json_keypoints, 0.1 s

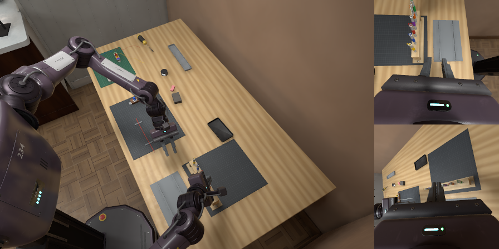R 588 59 1020, 39 59 -71, 22 -81 -55, 1. L 455 233 957, 16 -61 -78, -97 -26 0, 26. Base. Camera 503 -267 1905, 4 55 -83, 99 -13 -5
{"right": {"points": [541.9, -11.7, 1105.8, 585.8, 67.2, 1026.1, 590.4, 50.4, 1014.8]}, "left": {"points": [435.6, 306.3, 1050.7, 432.5, 227.4, 957.5, 476.9, 239.1, 957.4]}, "base": [0.0, 0.0, 0.000]}

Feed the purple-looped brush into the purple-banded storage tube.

{"right": {"points": [552.2, -10.0, 1108.3, 597.2, 65.3, 1025.8, 601.9, 48.2, 1015.4]}, "left": {"points": [433.6, 310.9, 1047.8, 430.6, 232.2, 954.4, 475.0, 244.0, 954.3]}, "base": [0.0, 0.1, 0.000]}
